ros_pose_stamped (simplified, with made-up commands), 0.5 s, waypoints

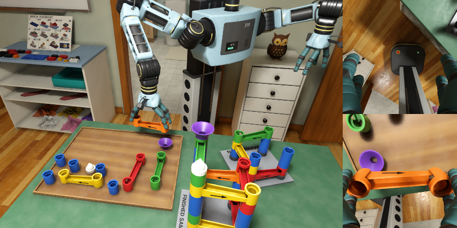R 183 -505 123, 0 -1 -100, -78 -62 1, 112, tips 19 -73 126, 19 74 126, -19 74 126, -19 -74 126. L 423 102 305, 0 0 -100, 0 -100 0, 112, tips 19 66 131, 19 -66 131, -19 -66 131, -19 66 131. Base. Camera 867 -847 661, -70 45 -55, 54 84 1
right_pose: {position: {x: 0.1833, y: -0.5047, z: 0.1232}, orientation: {x: 0.901, y: -0.433, z: 0.002, w: 0.004}}
right_gripper: {position: 0.1117}
right_thumb: {thumb_x: 0.0192, thumb_y: -0.0732, thumb_z: 0.1260}
right_index: {index_x: 0.0186, index_y: 0.0742, index_z: 0.1258}
right_middle: {middle_x: -0.0186, middle_y: 0.0740, middle_z: 0.1261}
right_ring: {ring_x: -0.0186, ring_y: -0.0744, ring_z: 0.1258}
left_pose: {position: {x: 0.4230, y: 0.1019, z: 0.3049}, orientation: {x: -1.000, y: 0.000, z: 0.001, w: 0.001}}
left_gripper: {position: 0.1117}
left_thumb: {thumb_x: 0.0186, thumb_y: 0.0661, thumb_z: 0.1310}
left_index: {index_x: 0.0186, index_y: -0.0661, index_z: 0.1311}
left_middle: {middle_x: -0.0186, middle_y: -0.0661, middle_z: 0.1310}
left_ring: {ring_x: -0.0186, ring_y: 0.0661, ring_z: 0.1310}
base: {forward: 0.0000, left: 0.0000, turn_left: 0.000}

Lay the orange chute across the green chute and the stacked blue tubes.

right_pose: {position: {x: 0.2995, y: -0.4194, z: 0.1536}, orientation: {x: 0.806, y: -0.592, z: -0.001, w: 0.000}}
right_thumb: {thumb_x: 0.0187, thumb_y: -0.0690, thumb_z: 0.1279}
right_index: {index_x: 0.0186, index_y: 0.0660, index_z: 0.1294}
right_middle: {middle_x: -0.0186, middle_y: 0.0670, middle_z: 0.1291}
right_ring: {ring_x: -0.0186, ring_y: -0.0652, ring_z: 0.1298}
left_pose: {position: {x: 0.4234, y: 0.1016, z: 0.3047}, orientation: {x: -1.000, y: 0.000, z: 0.001, w: 0.000}}
